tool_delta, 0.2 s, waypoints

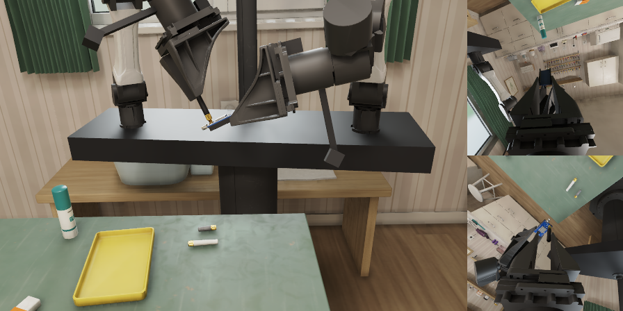R -67 153 573, 49 84 -22, -41 44 80, 25. L 1 195 562, -97 23 9, -13 -16 -98, 25. Camera 410, -1 41 91, 100 4 0

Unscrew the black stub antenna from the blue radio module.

R500497508500500543499 L502504496498501500498
